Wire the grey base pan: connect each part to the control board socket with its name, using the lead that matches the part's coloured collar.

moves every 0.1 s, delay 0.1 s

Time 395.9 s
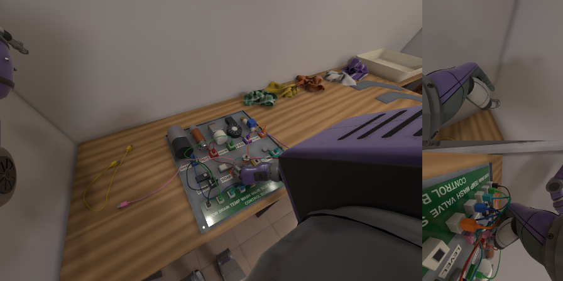C549 R527627323461557572411497454002t515534624i516559625m507544566r490541560e611570250 L372532356484574566597500524013t515473625i515434625m506457574r490460566e414545272 E472550

R507500503
R508501504
R508501504
R505500503
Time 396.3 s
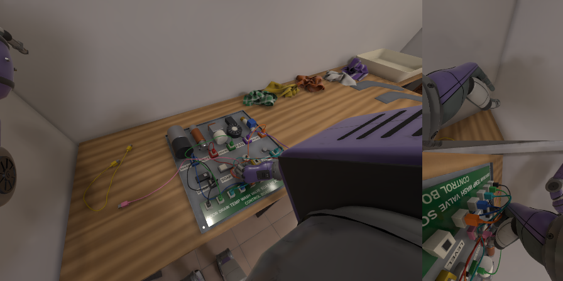C549 R530627324461557572411497454002t515534624i516559625m507544566r490541560e611570249 L372532356484574566597500524013t515473625i515434625m506457574r490460566e414545272 E472550

hold
R497499499
R494499497e503496504
R492498496
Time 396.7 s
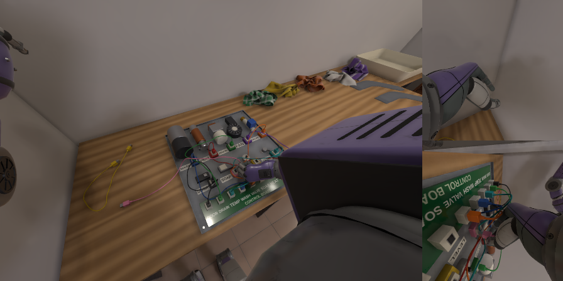C549 R531627325461557572411497454002t515534624i516559625m507544566r490541560e611570248 L372532356484574566597500524013t515473625i515434625m506457574r490460566e414545272 E472550

R493498496
R496498498
hold
hold
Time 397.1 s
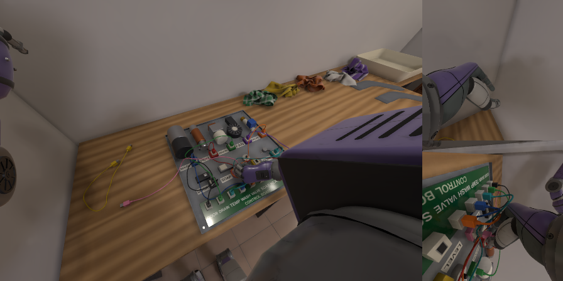C549 R528626323461557572411497454002t515534624i516559625m507544566r490541560e612569250 L372532356484574566597500524013t515473625i515434625m506457574r490460566e414545272 E472550

hold
R505500502500501502500
R509500504501502504500
R508502504501502503500
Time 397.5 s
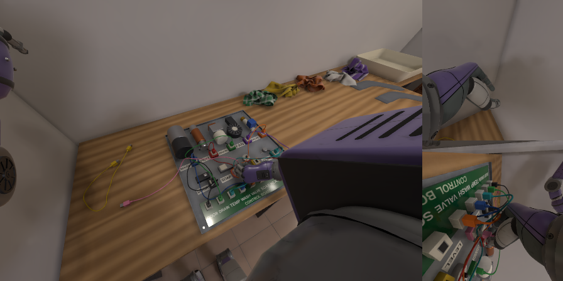C549 R530626324460557572411495455002t515534624i516559625m507544566r490541560e611569249 L372532356484574566597500524013t515473625i515434625m506457574r490460566e414545272 E472550

R503504501
R500504500
R498503499
R496501498
